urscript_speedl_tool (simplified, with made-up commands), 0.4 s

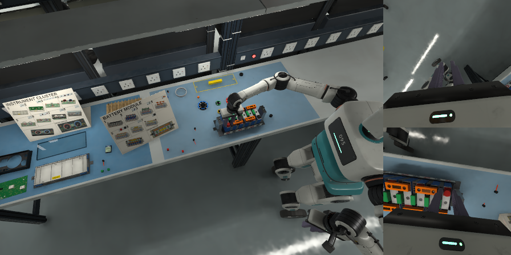R 207 1144 657, 0 100 -1, -96 0 -26, 31. L 457 940 45, 0 100 0, -88 0 48, 22. Base. Camera 2004, -3 87 48, 100 3 0

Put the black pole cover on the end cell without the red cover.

right: speedl(in_tool([0.042, -0.048, -0.111, 0.00, 0.00, -0.23]), a=5)
right: rq_move(174)
left: speedl(in_tool([0.000, 0.000, 0.000, 0.00, 0.00, 0.00]), a=5)
left: rq_move(210)
set_base([0.000, 0.000, 0.000])
